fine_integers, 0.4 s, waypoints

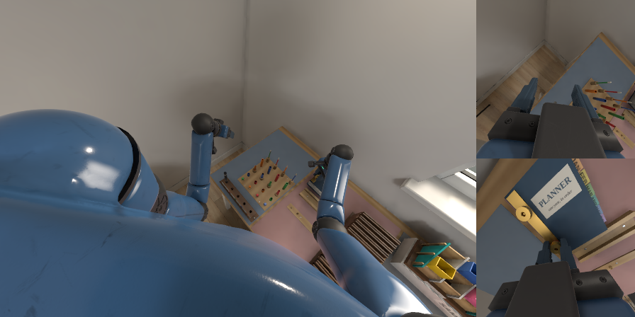R 589 -200 832, 0 0 -100, -82 -57 0, 21. L 511 301 1005, 56 0 -83, 12 -99 9, 70. Base. Camera 92 29 1595, 47 22 -86, 43 -90 0
58900,-19962,83223,-27828,14548,-17,2059,51121,30117,100546,29500,2228,9056,7000,0,0,0

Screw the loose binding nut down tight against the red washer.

58837,-19932,83182,-18035,25725,-40,1073,51106,30078,100578,29499,2228,9061,7000,1,17,3
